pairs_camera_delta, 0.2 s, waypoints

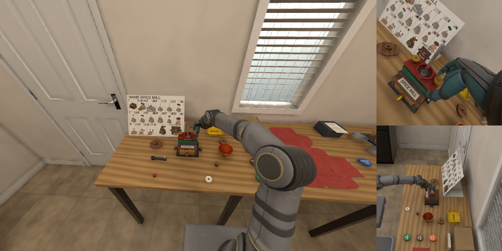R 39 45 732, -22 78 58, -14 -61 78, 32, tips 13 9 104, 13 71 105, 5 36 63. Base. Camera 662, 0 -78 -63

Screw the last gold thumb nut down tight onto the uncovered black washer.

position x=+35 y=-16 z=+20 rotation rx=-5.5 ry=-23.5 rz=+18.7 grip=-1 thumb thumb_x=+0 thumb_y=+0 thumb_z=+0 index index_x=+0 index_y=-2 index_z=+0 middle middle_x=+0 middle_y=+0 middle_z=-1 | base forward=+0 left=+0 turn_left=+0.0
